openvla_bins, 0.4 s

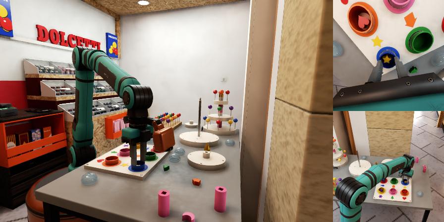R -100 174 688, -1 99 15, 62 -11 78, 33. Camera 1101, 1 -99 -15

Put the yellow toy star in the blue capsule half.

128 123 127 128 128 128 77
